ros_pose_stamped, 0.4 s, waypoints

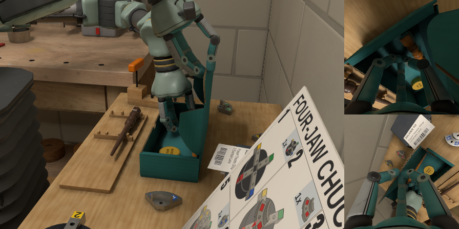R 602 -59 207, 49 -10 -86, -85 17 -50, 1, tips 0 -14 146, 5 3 146, -4 3 146. L 565 59 16, 18 -10 -98, 96 -18 19, 0, tips 0 5 147, 6 -3 145, -4 -4 145. Camera 519 -728 430, 3 90 -43, 100 -3 2
right_pose: {position: {x: 0.6015, y: -0.0589, z: 0.2069}, orientation: {x: -0.613, y: 0.746, z: -0.202, w: 0.166}}
right_gripper: {position: 0.0010}
right_thumb: {thumb_x: 0.0000, thumb_y: -0.0137, thumb_z: 0.1459}
right_index: {index_x: 0.0054, index_y: 0.0033, index_z: 0.1455}
right_middle: {middle_x: -0.0044, middle_y: 0.0034, middle_z: 0.1461}
left_pose: {position: {x: 0.5652, y: 0.0593, z: 0.0163}, orientation: {x: 0.769, y: 0.631, z: 0.037, w: 0.095}}
left_gripper: {position: 0.0000}
left_thumb: {thumb_x: 0.0000, thumb_y: 0.0052, thumb_z: 0.1467}
left_index: {index_x: 0.0060, index_y: -0.0027, index_z: 0.1445}
left_middle: {middle_x: -0.0039, middle_y: -0.0037, middle_z: 0.1446}

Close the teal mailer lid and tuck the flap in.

right_pose: {position: {x: 0.5791, y: -0.0546, z: 0.1996}, orientation: {x: -0.580, y: 0.706, z: -0.315, w: 0.257}}
right_gripper: {position: 0.0307}
right_thumb: {thumb_x: 0.0000, thumb_y: 0.0125, thumb_z: 0.1289}
right_index: {index_x: -0.0238, index_y: -0.0142, index_z: 0.1175}
right_middle: {middle_x: 0.0256, middle_y: -0.0147, middle_z: 0.1172}
left_pose: {position: {x: 0.5641, y: 0.0618, z: 0.0016}, orientation: {x: 0.769, y: 0.633, z: 0.033, w: 0.087}}
left_gripper: {position: 0.0357}
left_thumb: {thumb_x: 0.0000, thumb_y: -0.0224, thumb_z: 0.1269}
left_index: {index_x: -0.0235, index_y: 0.0132, index_z: 0.1190}
left_middle: {middle_x: 0.0254, middle_y: 0.0144, middle_z: 0.1182}
